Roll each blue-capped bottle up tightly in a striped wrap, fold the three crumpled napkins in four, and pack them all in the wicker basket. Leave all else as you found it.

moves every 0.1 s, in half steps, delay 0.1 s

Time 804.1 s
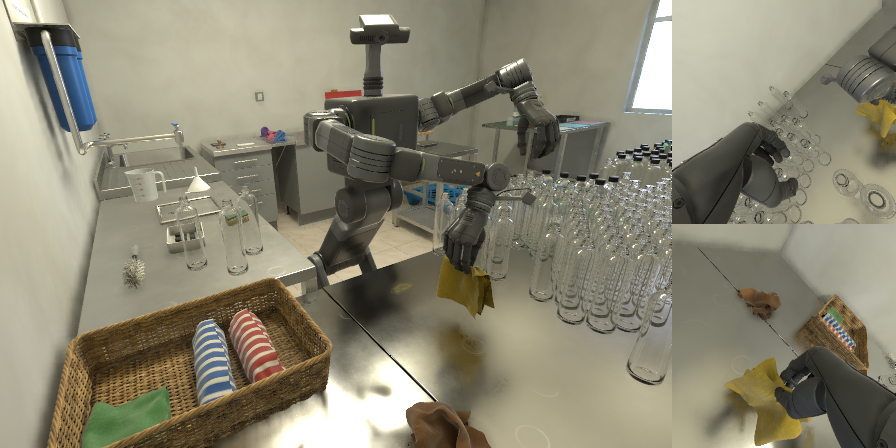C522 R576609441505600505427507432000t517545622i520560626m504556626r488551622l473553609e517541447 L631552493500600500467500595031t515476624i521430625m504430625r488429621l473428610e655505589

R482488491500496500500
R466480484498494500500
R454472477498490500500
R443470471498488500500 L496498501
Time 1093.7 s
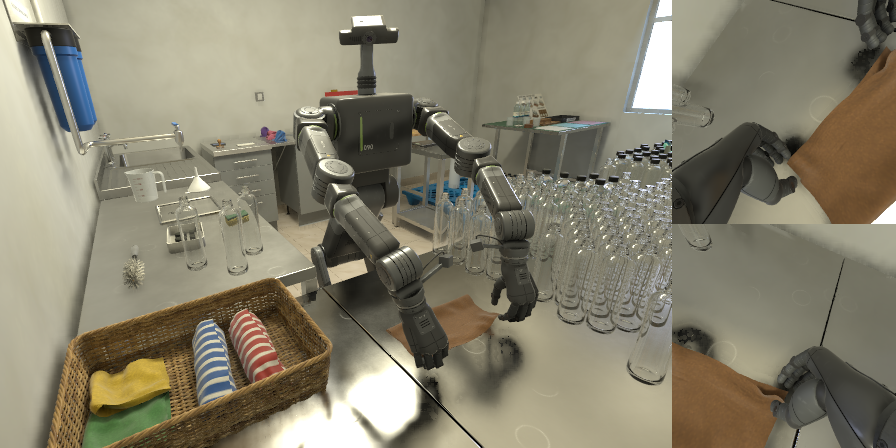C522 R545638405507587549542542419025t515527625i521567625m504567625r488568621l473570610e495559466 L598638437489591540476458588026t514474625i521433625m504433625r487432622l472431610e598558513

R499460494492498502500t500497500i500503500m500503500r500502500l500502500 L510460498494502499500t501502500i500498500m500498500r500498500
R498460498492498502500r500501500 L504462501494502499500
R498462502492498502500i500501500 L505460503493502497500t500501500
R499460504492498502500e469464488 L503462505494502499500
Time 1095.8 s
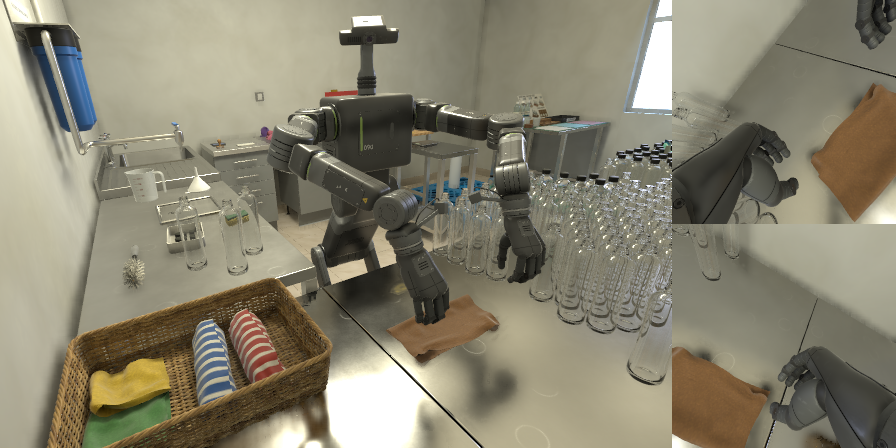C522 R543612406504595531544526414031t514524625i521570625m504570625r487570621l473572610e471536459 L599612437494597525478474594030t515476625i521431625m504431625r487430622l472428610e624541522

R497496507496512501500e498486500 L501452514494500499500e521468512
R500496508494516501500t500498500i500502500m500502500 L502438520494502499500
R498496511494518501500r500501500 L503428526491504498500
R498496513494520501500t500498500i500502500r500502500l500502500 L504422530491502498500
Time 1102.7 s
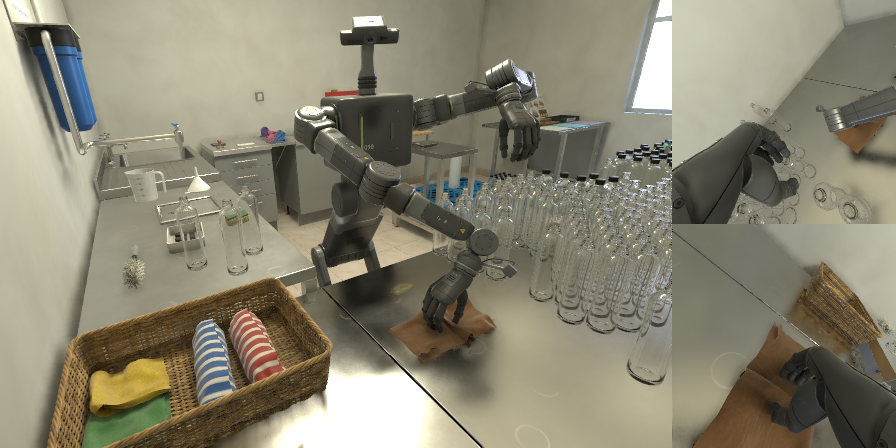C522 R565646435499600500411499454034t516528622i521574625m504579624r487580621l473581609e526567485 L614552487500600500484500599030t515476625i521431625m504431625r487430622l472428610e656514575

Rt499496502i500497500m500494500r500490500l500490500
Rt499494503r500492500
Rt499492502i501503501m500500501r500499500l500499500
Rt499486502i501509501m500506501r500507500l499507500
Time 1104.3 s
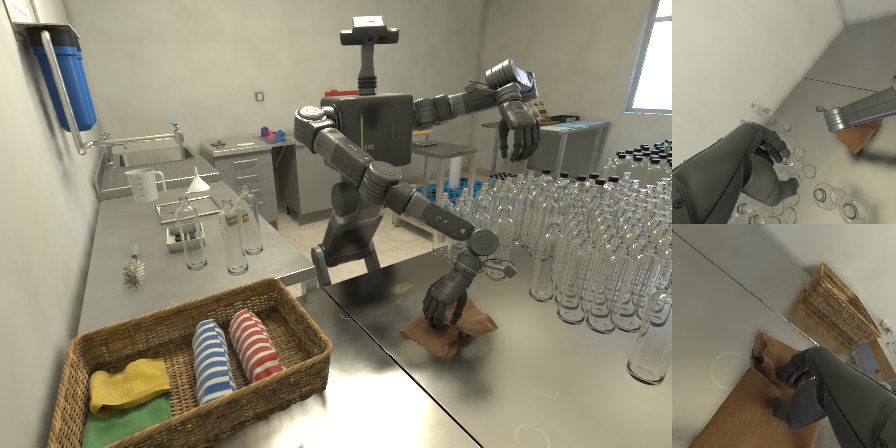C522 R565647435499600500411499454023t516534621i521569624m504575624r487574621l473576609e527567485 L614552487500600500484500599030t515476625i521431625m504431625r487430622l472428610e656514575

Rt499497502r500494500l500495500
Rt499493503i500501501m500500501r500498500l500498500
Rt499488503i500505501m500502501r500503500l500503500
Rt499486502i500507501r500505500l500505500
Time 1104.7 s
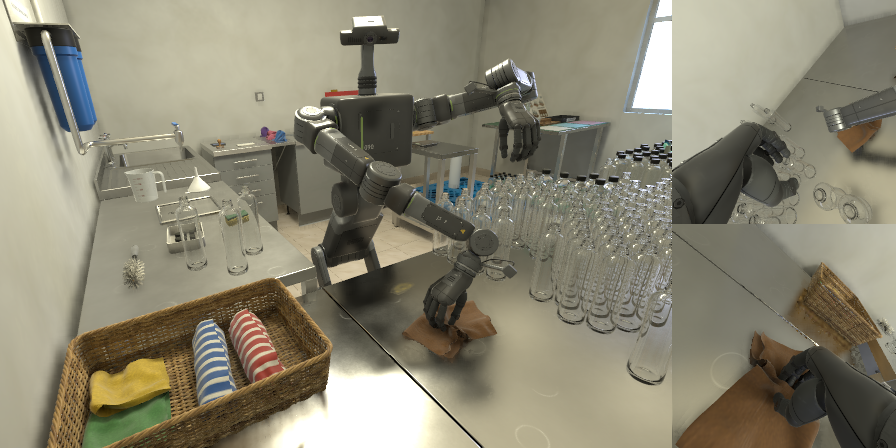C522 R565647435499600500411499454018t516535622i521566624m504570624r487568621l473570609e527567485 L614552487500600500484500599030t515476625i521431625m504431625r487430622l472428610e656514575

Rt499487502i500507501m500502501r500504500
Rt500489502i500505501m500502501
Rt500491501l500501500
Rt500492501i500501500m500501500
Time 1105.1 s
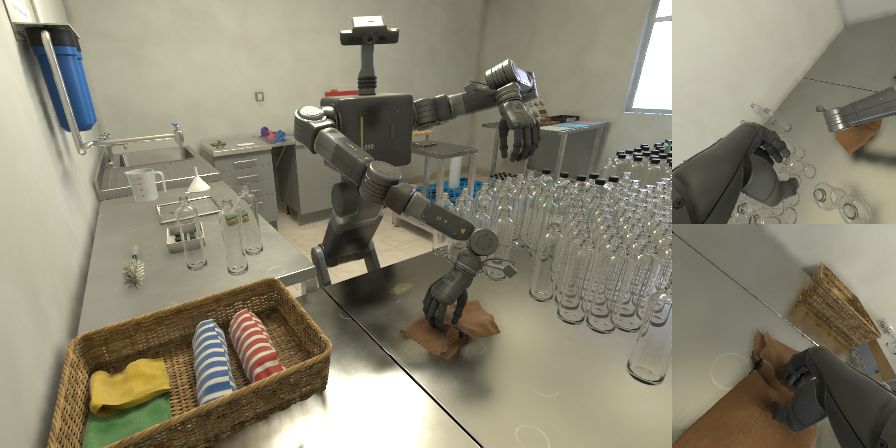C522 R565646435499600500411499454035t515523624i521573625m504573625r487573622l473575609e527567485 L614552487500600500484500599030t515476625i521431625m504431625r487430622l472428610e656514575

Ri500499500
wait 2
Rt501497500
Rt501494500i500502500m500502500r500503500l500503500
hold
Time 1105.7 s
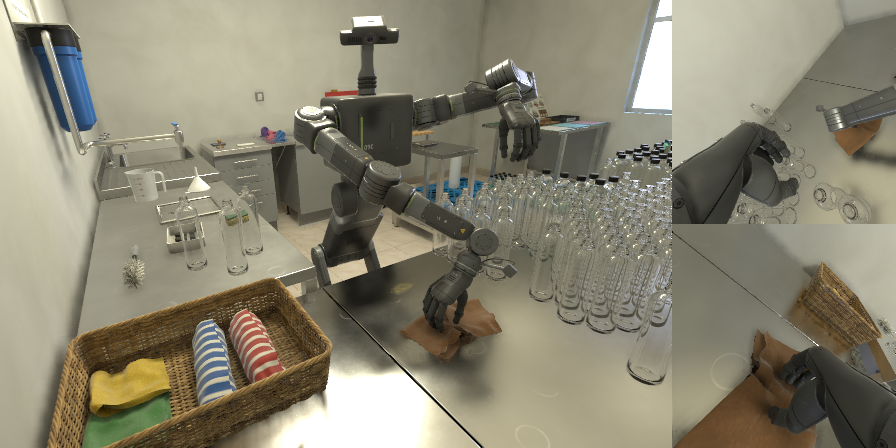C522 R565646434499600500411499454040t515518624i521573626m504574625r487573622l473576609e526567485 L614552487500600500484500599030t515476625i521431625m504431625r487430622l472428610e656514575

Rt501494500i500504500m500503500r500504500l500504500
Rt501494500i500504500m500504500r500503500l500503500
Rm500503500
Ri500503500m500502500
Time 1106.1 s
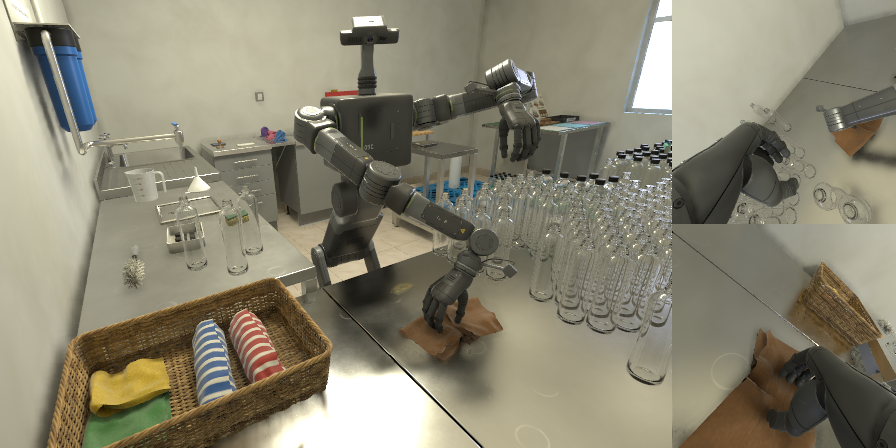C522 R565646434499600500411499454049t515513624i521577626m504577625r487578622l473580609e527567485 L614552487500600500484500599030t515476625i521431625m504431625r487430622l472428610e656514575

Rt500496500i500504499m500504500r500503500l500502500
hold
Rt500494500i500504500m500506500r500504500l500504500
Ri500502500m500505500
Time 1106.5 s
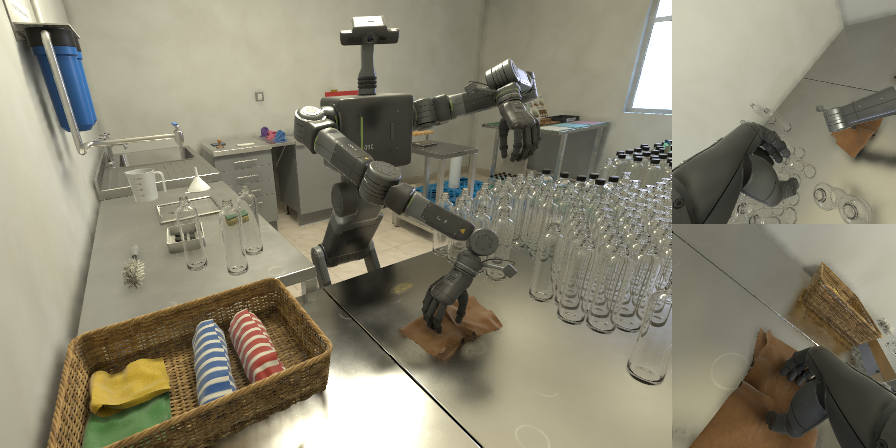C522 R565646434499600500411499454055t515511624i521581625m504581625r487581622l473582609e527567485 L614552487500600500484500599030t515476625i521431625m504431625r487430622l472428610e656514575

hold
Rt500498500
hold
Rt500501500i500498500r500498500l500498500
Rt500507500i500496500m500499500r500495500l500495500
Rt500511500i500495500m500497500
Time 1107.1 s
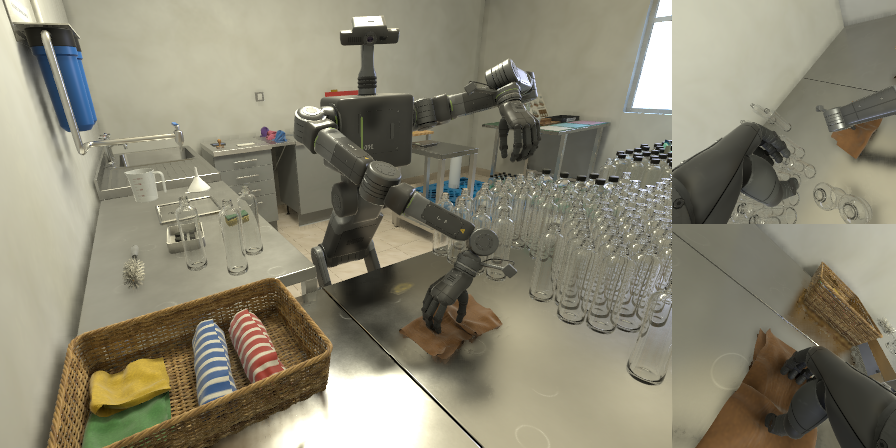C522 R565646435499600500411499454060t515509624i521583625m504584625r487582622l473585609e527567485 L614552487500600500484500599030t515476625i521431625m504431625r487430622l472428610e656514575

Rt500511500i500496500l500497500
Rt500507500i500497500m500497500r500497500l500497500
Rt500503500i500498500m500497500r500496500l500496500
Rt500501500r500496500l500496500
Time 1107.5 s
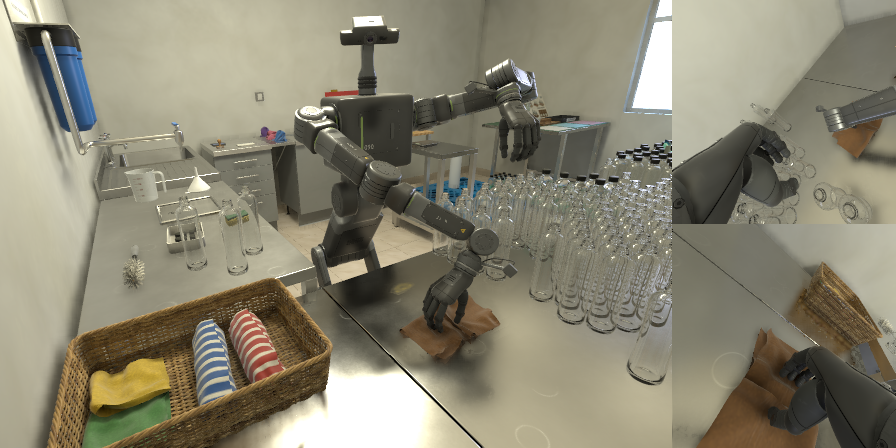C522 R565646435499600500411499454047t515518624i521577625m504582625r487577622l473579609e527567485 L614552487500600500484500599030t515476625i521431625m504431625r487430622l472428610e656514575

Rm500498500r500497500
Rl500498500
Rt500500501r500498500
Rm500499500
Rl500499500
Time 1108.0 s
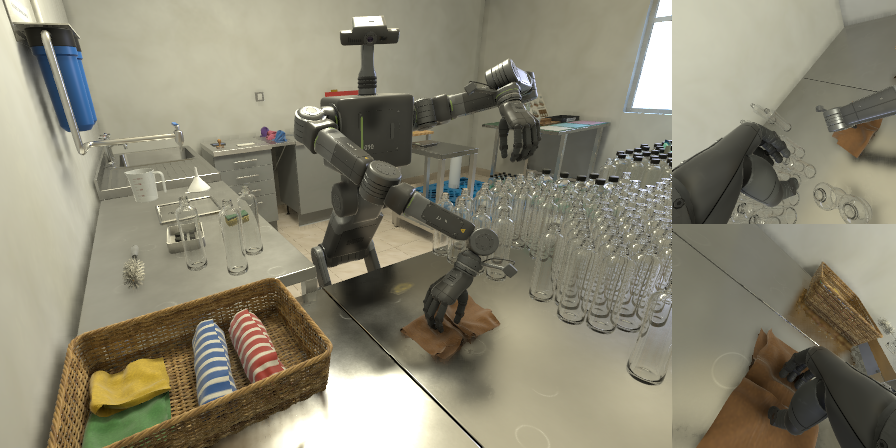C522 R565646435499600500411499454045t515518624i521576625m504579625r487573622l473575609e527567485 L614552487500600500484500599030t515476625i521431625m504431625r487430622l472428610e656514575

Rt500498499i500502500r500506500l500506500
Rt500493499i500506500m500504500r500511500l500507500
Rt500492499l500507500
Rt500492500l500505500
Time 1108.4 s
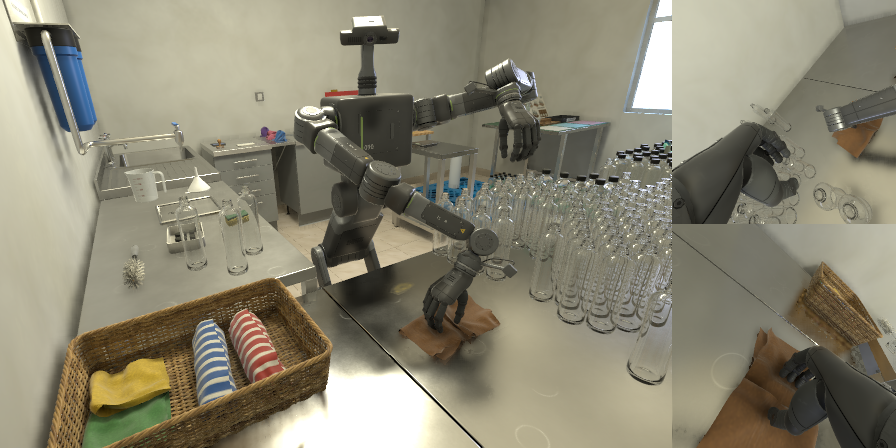C522 R565646434499600500411499454048t515516624i521579625m504579625r487578622l473580609e526567485 L614552487500600500484500599030t515476625i521431625m504431625r487430622l472428610e656514575

Rt500494500m500502500
Rm500502501
Rt501496501
Rt501497501m500502501
Rt501497501i500502501m500504501r500502500l500502500
Rm500504500
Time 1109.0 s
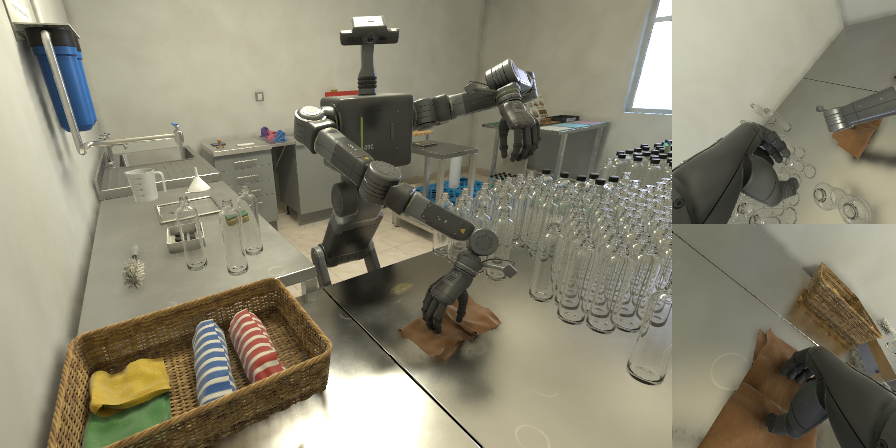C522 R565646435499600500411499454058t515509624i521582625m504582626r487583622l473585609e527567485 L614552487500600500484500599030t515476625i521431625m504431625r487430622l472428610e656514575

R496500503t500495500i500503500m500506500r500503500l500503500
hold
R496498503
R496494503t500498500i500499500r500499500l500498500
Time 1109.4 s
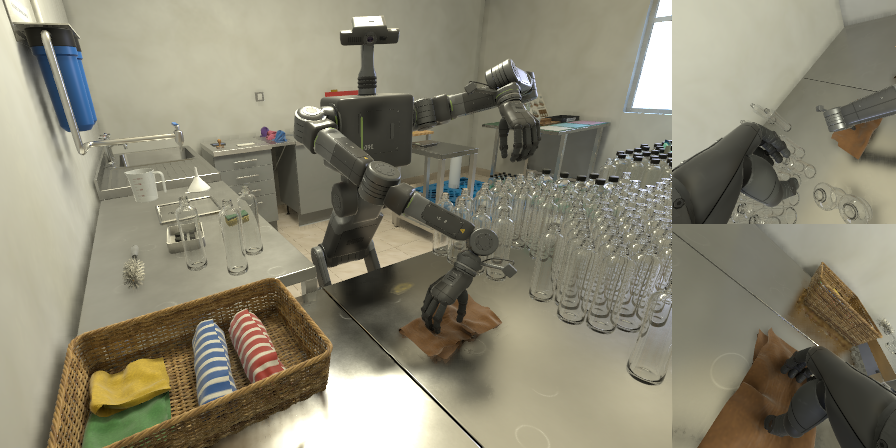C522 R565646435499600500411499454065t515506625i521585625m504587625r487586622l473588609e526567485 L614552487500600500484500599030t515476625i521431625m504431625r487430622l472428610e656514575

R496490501t500506500i500496500m500498500r500495500l500494500
R498484500t501513499i500493500m500496499
R496482501t501520498i500491499m500494499
R496482501t500497500i500504500m500499500r500504500l499505500
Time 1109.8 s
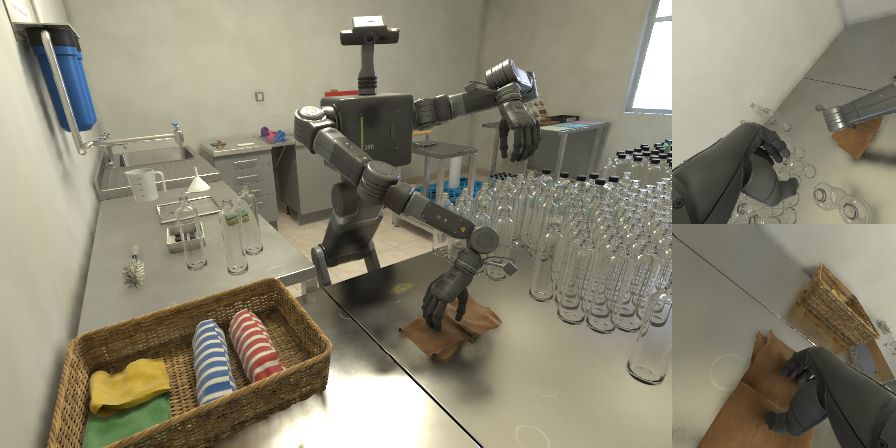C522 R565644435499600500411499454053t516514624i521580625m504585625r487581622l473583609e525566483 L614552487500600500484500599030t515476625i521431625m504431625r487430622l472428610e656514575

R496486501m500502500l500505500
R498488500l500504500
R498492500m500501500
hold
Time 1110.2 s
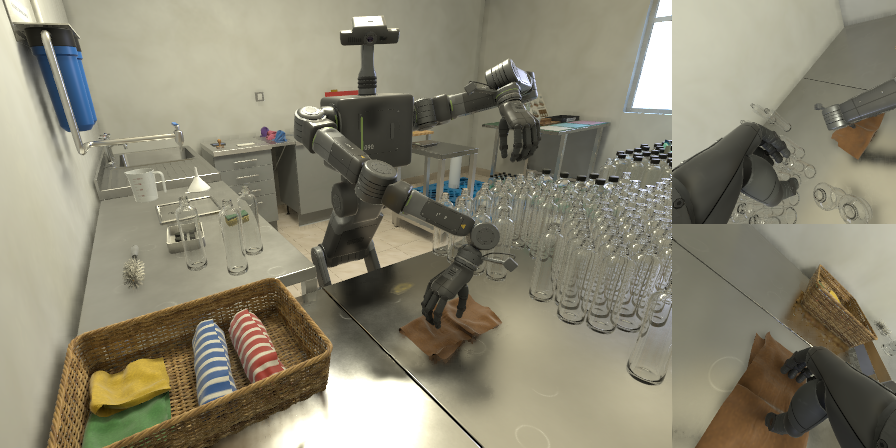C522 R565642435499600500411499454062t515509625i521585625m504586625r487586622l473588609e523565481 L614552487500600500484500599030t515476625i521431625m504431625r487430622l472428610e656514575

Rl500501500
hold
Rl499502499
hold
Rl499502499
R496496501
R494496501l500502499
R494498499
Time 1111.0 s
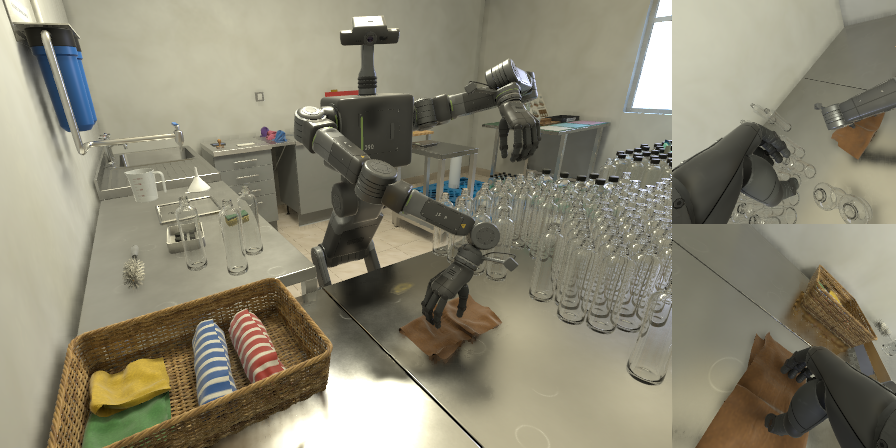C522 R565642435499600500411499454062t515508625i521585625m504586625r487586622l473587610e523565481 L614552487500600500484500599030t515476625i521431625m504431625r487430622l472428610e656514575

hold
hold
hold
R496492499498496500500
R497486495498490502500
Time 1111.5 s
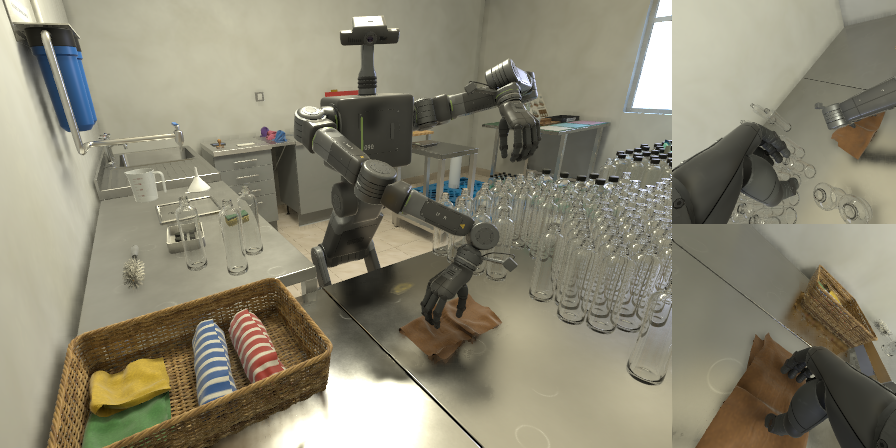C522 R564642434499600500411499454062t515508625i521585625m504586625r487586622l474586610e523565481 L614552487500600500484500599030t515476625i521431625m504431625r487430622l472428610e656514575

R496480489497484505500e486498491
R495478485497480505500
R492476479497476505500
R493476475495474505500
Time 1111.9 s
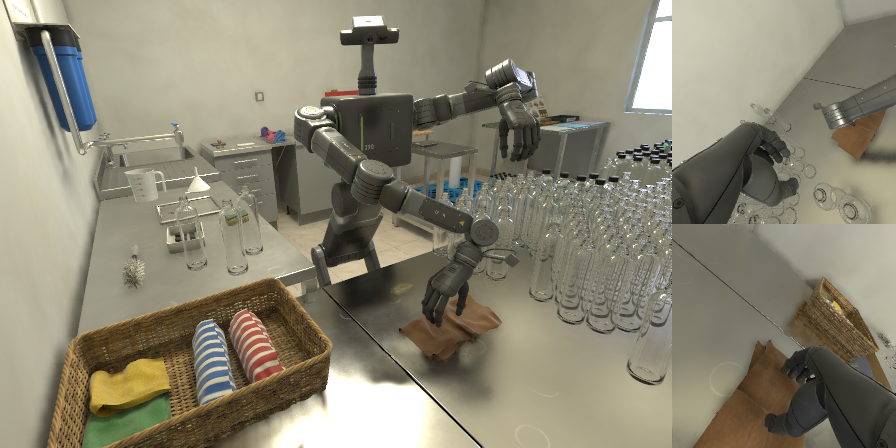C522 R564639432496600498416496446062t515508625i521585625m504586625r487586622l474586610e520564478 L614552487500600500484500599030t515476625i521431625m504431625r487430622l472428610e656514575

R492484471495472505500e477500486
R489490467495472505500e475504489
R484494462495472505500
R481496459495472505500
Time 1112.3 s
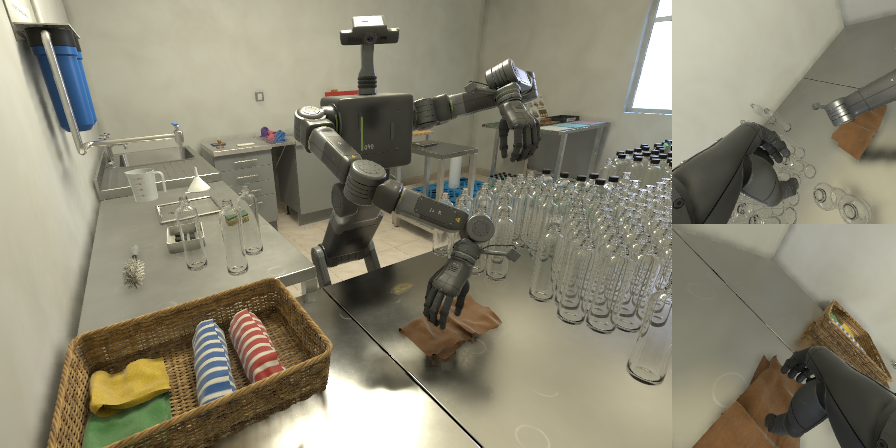C522 R563636426493600494428491431062t515508625i521585625m504586625r487586622l474586610e515563475 L614552487500600500484500599030t515476625i521431625m504431625r487430622l472428610e656514575

R479498455495470503500
R476498452495472503500
R476498450493472504500
R476498452495472503500
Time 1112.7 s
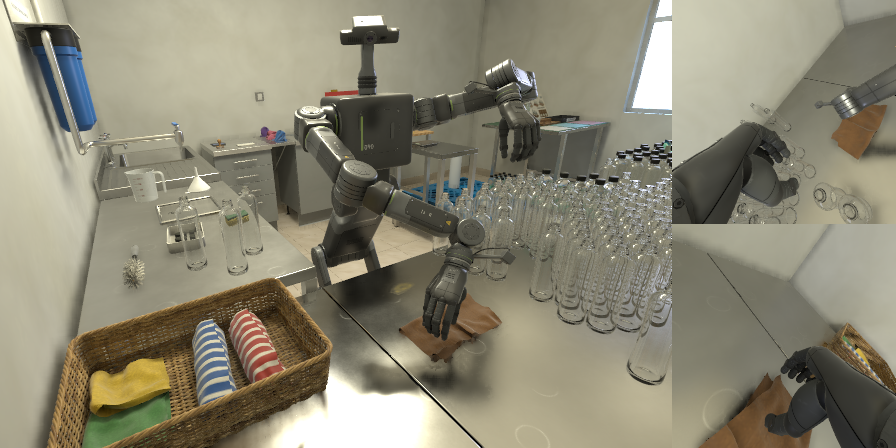C522 R559636417492599489444486418062t515508625i521585625m504586625r487586622l474586610e508562471 L614552487500600500484500599030t515476625i521431625m504431625r487430622l472428610e656514575

R481498455494470501500
R483498456494470501500
R491504463494470501500
R494508469494472501500
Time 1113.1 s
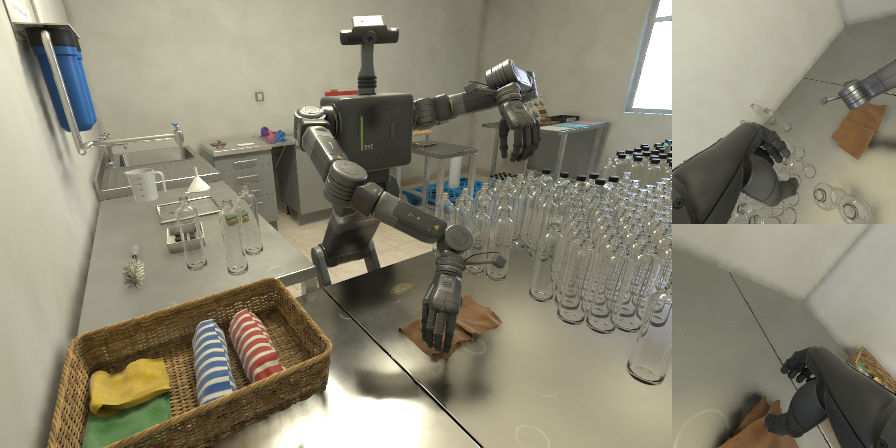C522 R555636407493598483462482409062t515508625i521585625m504586625r487586622l474586610e501561468 L614552487500600500484500599030t515476625i521431625m504431625r487430622l472428610e656514575

R497516474494474501500
R498520480496478501500
R499518484498482498500e496504499
R498514490498486498500
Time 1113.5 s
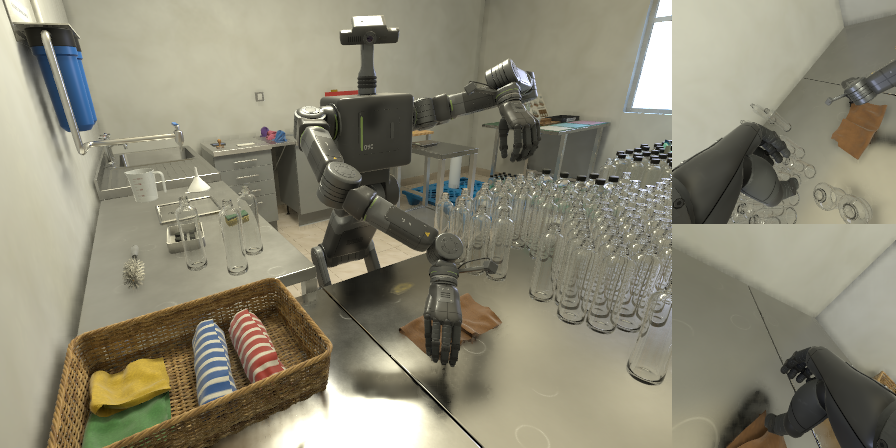C522 R555639401495598479479478405062t515508625i521585625m504586625r487586622l474586610e498562468 L614552487500600500484500599030t515476625i521431625m504431625r487430622l472428610e656514575

hold
hold
hold
R500500500
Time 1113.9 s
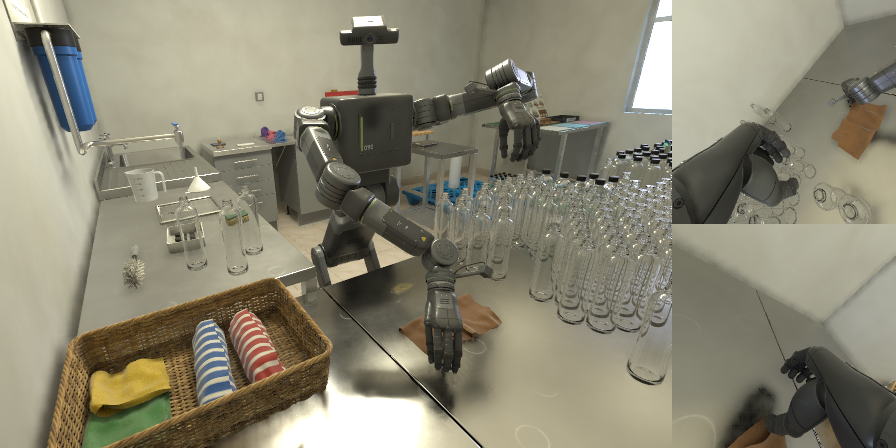C522 R555641400497597478485478404062t515508625i521585625m504586625r487586622l474586610e498563467 L614552487500600500484500599030t515476625i521431625m504431625r487430622l472428610e656514575

R500504500
R500508500
R498510500
R498512500
